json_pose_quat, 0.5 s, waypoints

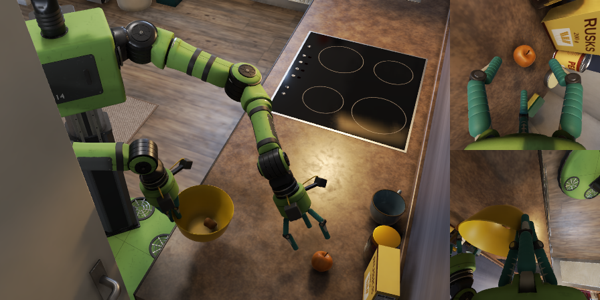R 483 164 133, 10 20 -97, -47 -86 -22, 7. L 646 480 93, 54 28 -79, 60 54 60, 86. Camera 1130 57 1095, -63 24 -74, 36 93 0
{"right": {"position": [0.483, 0.164, 0.133], "rotation": [0.109, -0.963, 0.244, -0.025], "gripper": 0.007}, "left": {"position": [0.646, 0.480, 0.093], "rotation": [0.192, 0.407, 0.855, 0.257], "gripper": 0.086}}

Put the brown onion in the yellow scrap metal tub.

{"right": {"rotation": [0.111, -0.963, 0.244, -0.025], "gripper": 0.000}, "left": {"position": [0.690, 0.503, 0.024], "rotation": [0.192, 0.407, 0.855, 0.259], "gripper": 0.082}}
